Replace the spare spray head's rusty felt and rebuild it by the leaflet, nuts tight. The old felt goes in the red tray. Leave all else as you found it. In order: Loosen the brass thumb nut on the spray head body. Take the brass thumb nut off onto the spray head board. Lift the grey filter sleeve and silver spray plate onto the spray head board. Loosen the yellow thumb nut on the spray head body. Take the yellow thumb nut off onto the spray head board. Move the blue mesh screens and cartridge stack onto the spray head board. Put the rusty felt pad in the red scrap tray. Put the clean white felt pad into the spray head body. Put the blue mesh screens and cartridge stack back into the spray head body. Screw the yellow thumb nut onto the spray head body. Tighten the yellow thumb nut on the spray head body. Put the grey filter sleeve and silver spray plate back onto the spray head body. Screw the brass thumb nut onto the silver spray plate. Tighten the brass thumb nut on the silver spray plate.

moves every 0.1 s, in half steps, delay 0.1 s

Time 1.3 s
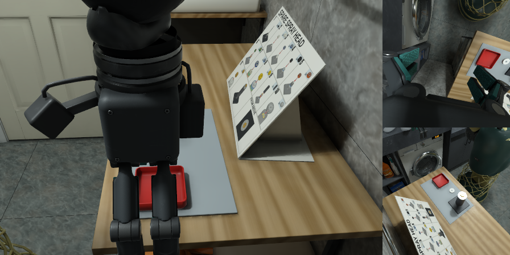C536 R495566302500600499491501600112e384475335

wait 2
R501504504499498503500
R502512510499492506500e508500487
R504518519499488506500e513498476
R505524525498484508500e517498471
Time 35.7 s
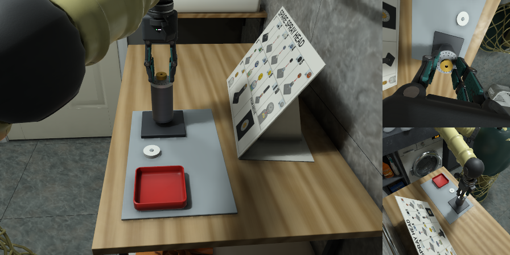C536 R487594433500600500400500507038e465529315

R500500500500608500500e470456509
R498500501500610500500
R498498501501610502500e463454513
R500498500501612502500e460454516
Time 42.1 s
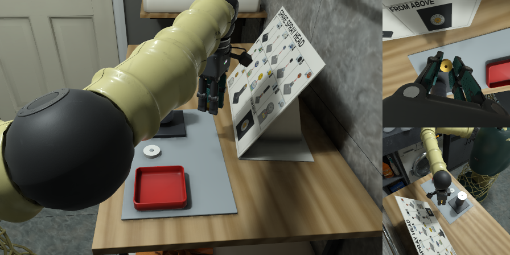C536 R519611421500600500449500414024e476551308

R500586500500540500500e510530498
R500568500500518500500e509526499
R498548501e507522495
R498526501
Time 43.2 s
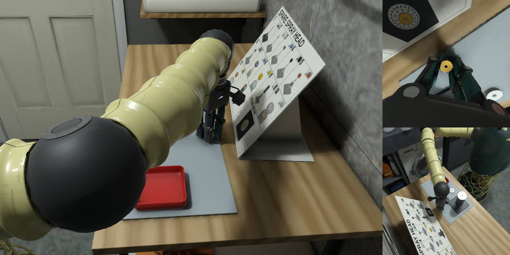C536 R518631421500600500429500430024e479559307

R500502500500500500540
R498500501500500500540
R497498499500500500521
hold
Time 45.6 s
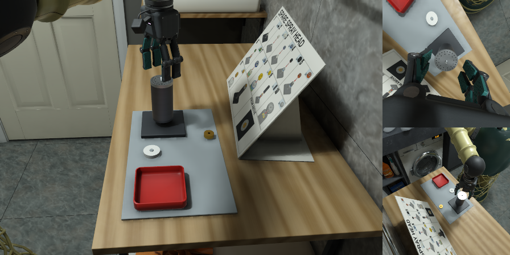C536 R487591433500600500437500577071e457518317

R501516502
R501542502
R500556500
R500550500e514520503
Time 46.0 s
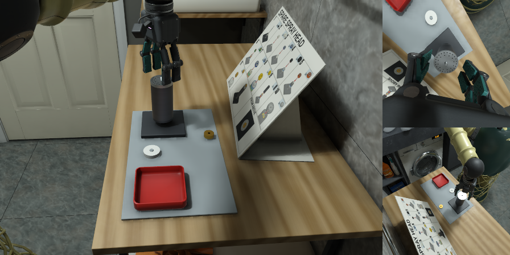C536 R487595433500600500436500577071e458519317

R500530500
R500514500
hold
hold
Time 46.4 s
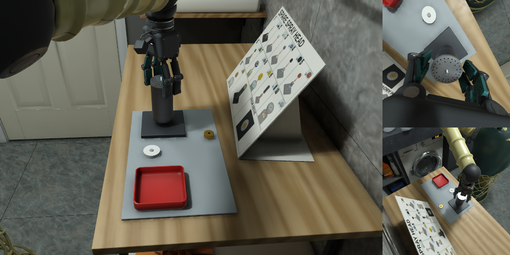C536 R487603433500600500436500577071e460522318

R500500500500500500479
hold
hold
hold
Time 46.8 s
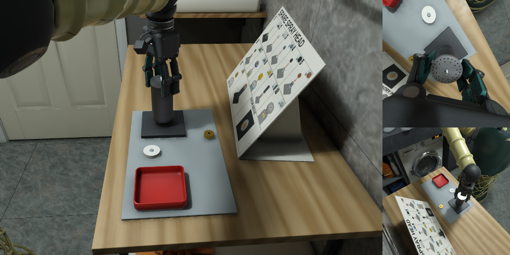C536 R487603433500600500436500577056e460522318

hold
hold
R500476500500500500490
R500450500
R497424499e485478496
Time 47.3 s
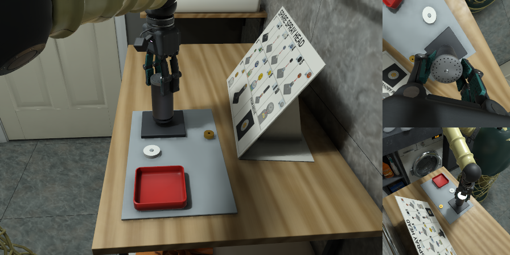C536 R487600433500600500436500577056e459521318

R497410499e482476495
R499400498e477470499
R503394501e475470505
R521406505e483482517
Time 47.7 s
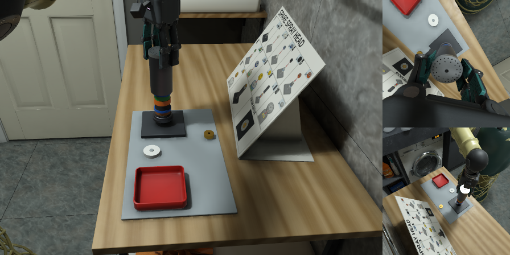C536 R487580433500600500436500577056e455515317

R545430512e493498529
R574466519e508518543
R592498524e519536552
R589534523e527546549
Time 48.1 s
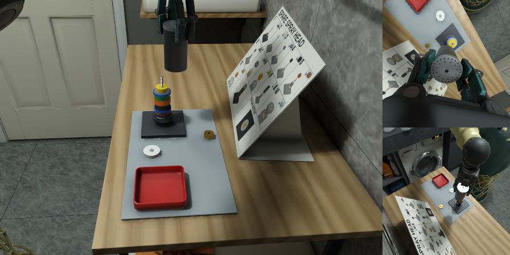C536 R499567436499600500436500577056e453515323

R575562521e529548538
R550586512e528544519
R529600507e527540503
R512606504e525538495
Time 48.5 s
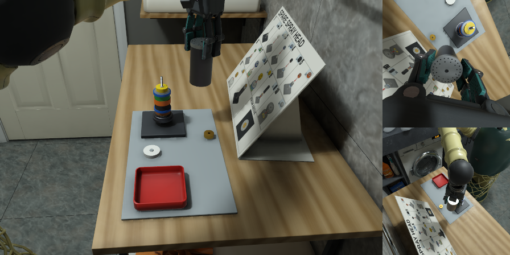C536 R513582439499600500436500577056e459525331

R503604501e524534493
R498594501e521532492
R499580498e518528495
R499560498e513522498
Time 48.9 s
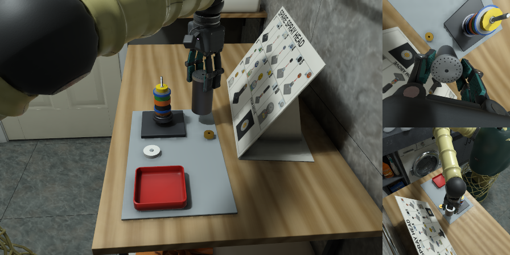C536 R514604440500600500436500577056e465533330

R500542500e509516499
R500520500
hold
hold
